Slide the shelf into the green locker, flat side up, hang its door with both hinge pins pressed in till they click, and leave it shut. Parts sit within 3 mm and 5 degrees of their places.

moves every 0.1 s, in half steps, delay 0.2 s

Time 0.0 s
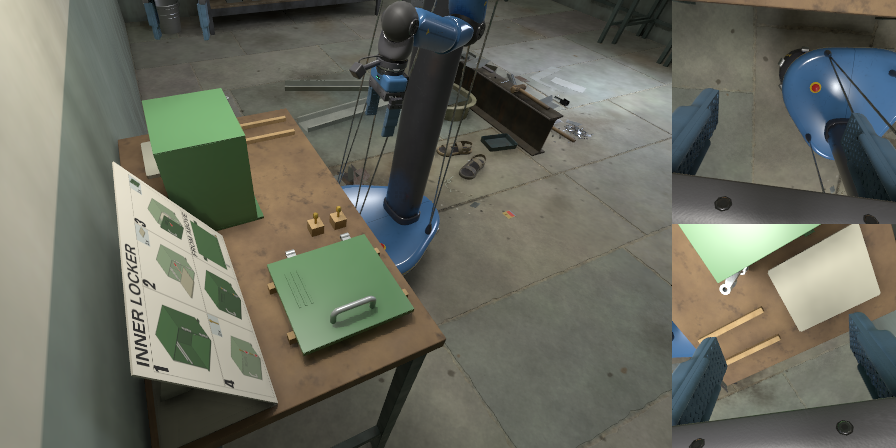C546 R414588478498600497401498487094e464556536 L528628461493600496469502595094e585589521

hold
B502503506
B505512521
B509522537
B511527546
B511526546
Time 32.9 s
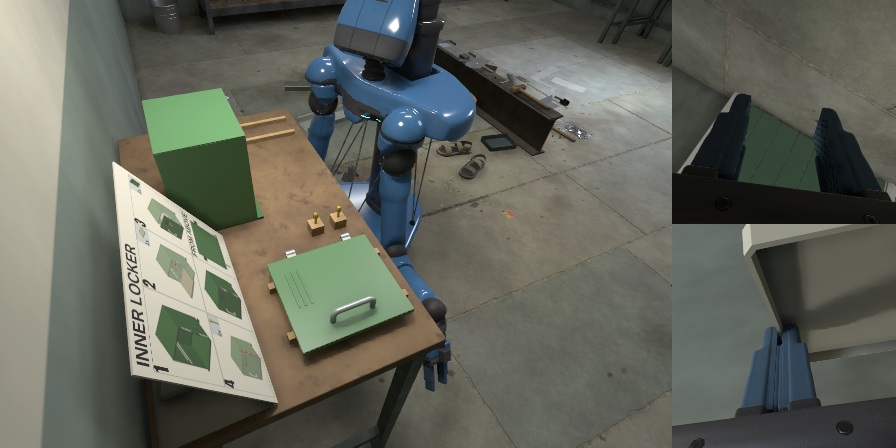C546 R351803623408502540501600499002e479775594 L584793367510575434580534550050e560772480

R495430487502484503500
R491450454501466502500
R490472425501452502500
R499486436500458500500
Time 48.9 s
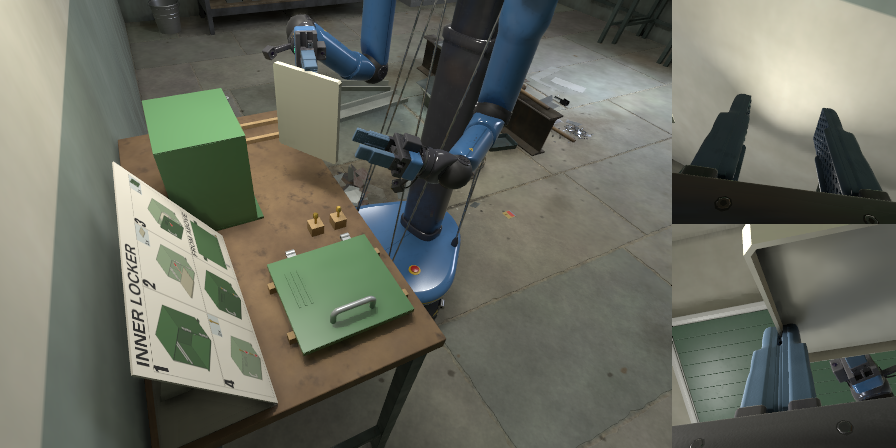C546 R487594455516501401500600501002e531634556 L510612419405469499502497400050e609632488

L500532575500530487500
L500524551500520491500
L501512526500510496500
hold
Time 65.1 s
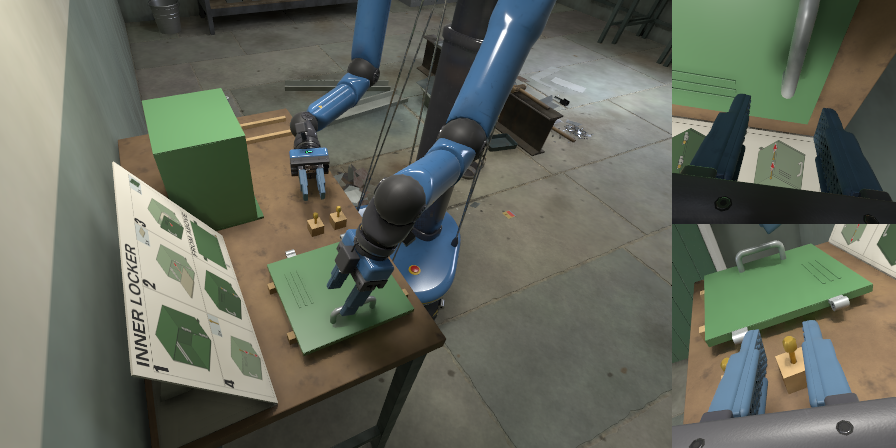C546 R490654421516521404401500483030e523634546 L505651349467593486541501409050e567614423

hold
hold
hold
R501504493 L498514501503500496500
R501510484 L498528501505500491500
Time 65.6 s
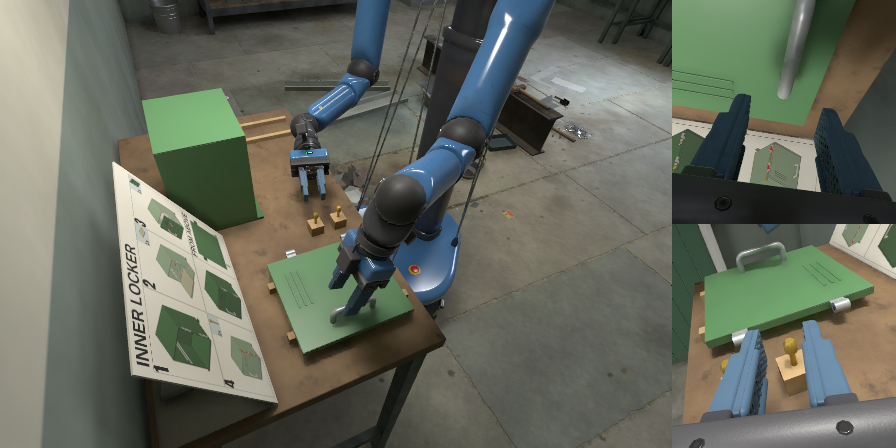C546 R490655421516521404401500483030e523634545 L506651349468594486541501409050e567613422

R501512479 L497532499505500487500
R501512479 L497534499505500487500
R502512481 L497534499505500487500
R504510480 L498534501507500486500
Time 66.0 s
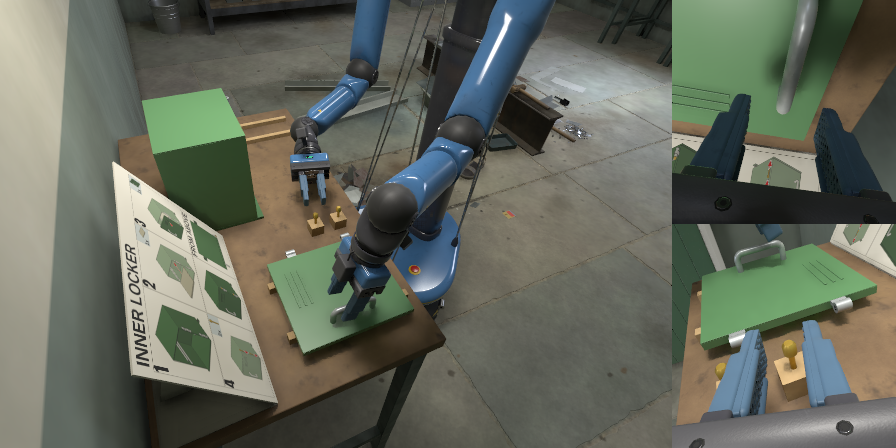C546 R491656418516521404401500483030e522633543 L505656349474596489541501409050e565611421

R502510481 L496530502505500487500
R502512486 L497526499504500489500
R502506490 L500514500
hold
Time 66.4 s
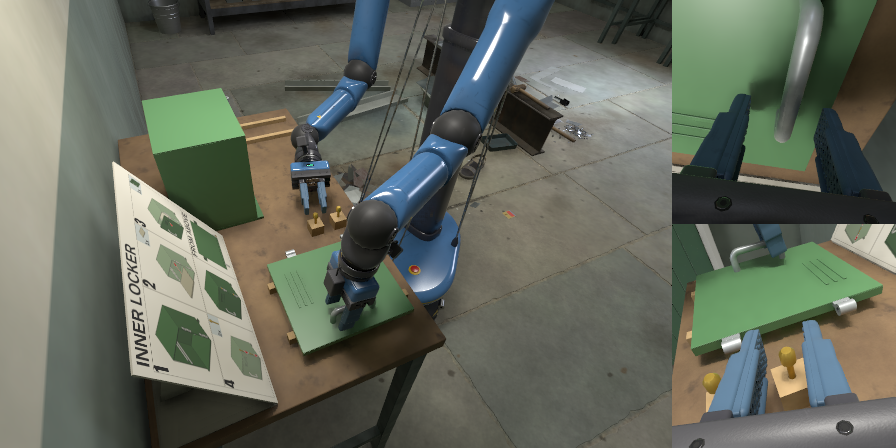C546 R491659414516521404401500483030e520633539 L504664349484598493541500409050e561606418

hold
R501498502500500500470 L500498500500500500460
L500500500500500500460
L500500500500500500460
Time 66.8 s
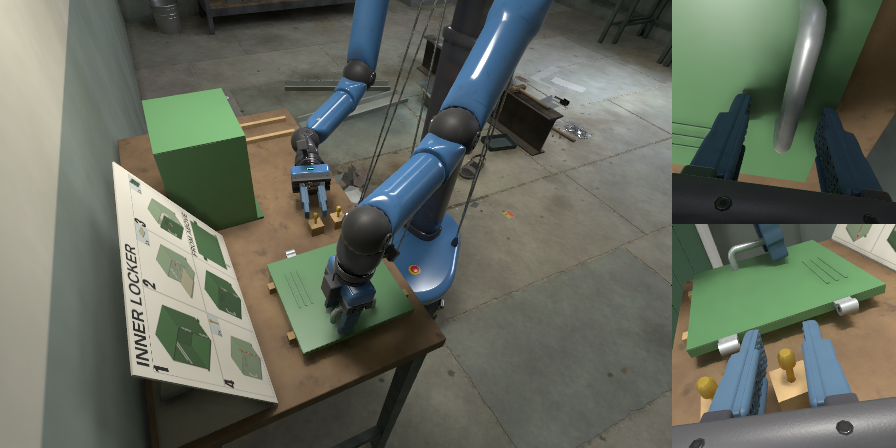C546 R492660412516521404401500483030e520633538 L504666349486599494541501409050e559605417

L500500500500500500460
L500498500500500500466
hold
hold
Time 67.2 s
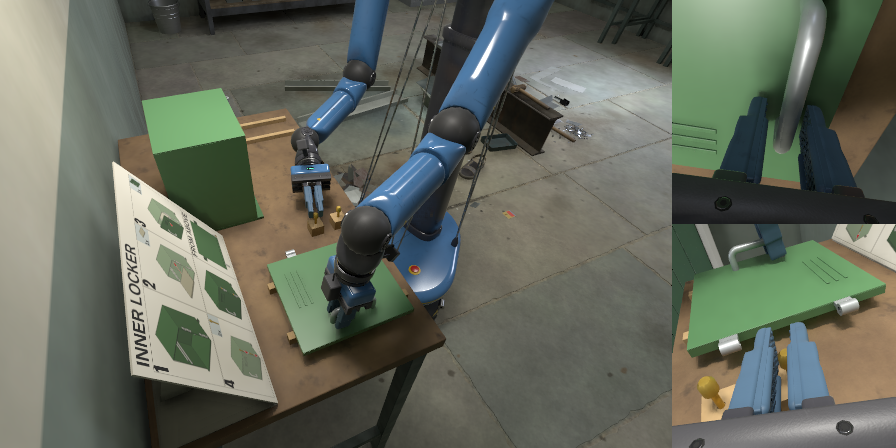C546 R492660412516521404401500483012e520633538 L504666349486599495541501409020e559604417

hold
hold
hold
hold
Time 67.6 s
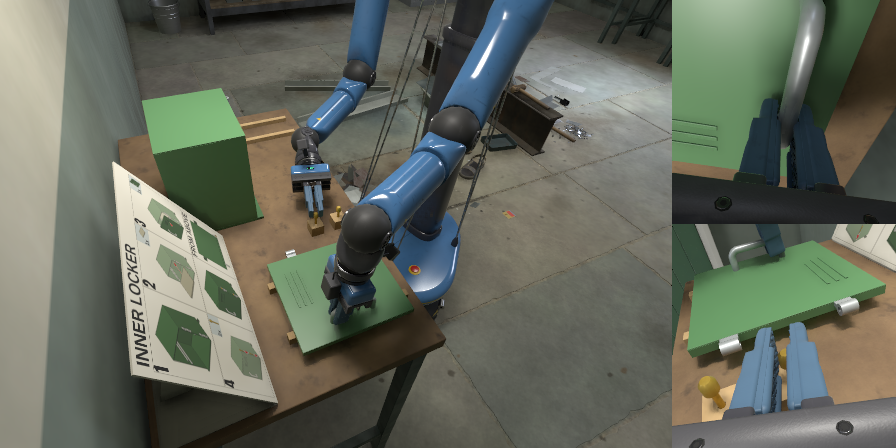C546 R492660412516521404401500483011e520633538 L504665349486599494541500409012e559604417

hold
R500484500 L503490501496500511500
R500466500 L505472502490500522500
R501456502 L508450503484500536500
R499452503 L511436504480500547500
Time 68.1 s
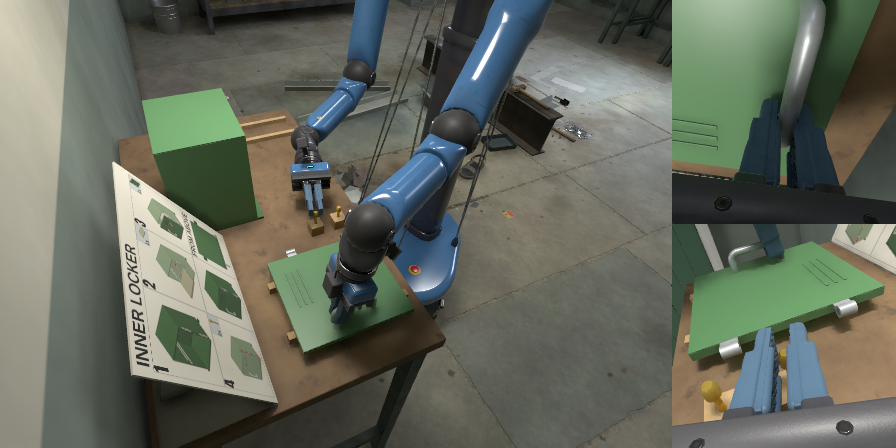C546 R491659412516521404401500483011e520633538 L504664349484599493541500409012e560606418

R496454511 L512434507477500550500
R490456520500498500500 L512438507479500550500
R475454540499496498500 L511440506479500550500
R464450559499494498500 L513444505479500550500
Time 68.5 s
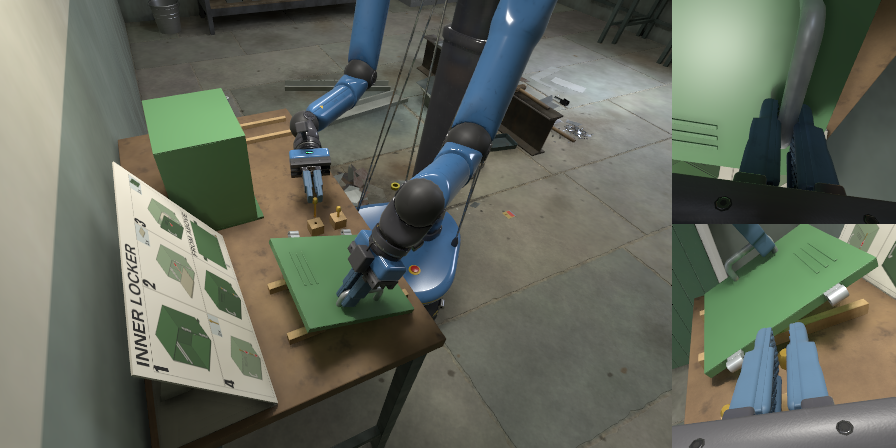C546 R491648414516521404401500483011e521633540 L507651350452585479541501409012e573619428

R460444570500494500500 L513448505478498548500
R457442573500494500500 L511450506478498548500
R456442576498494501500 L509444509475500545500
R455440574498494501500 L505432515469502539500
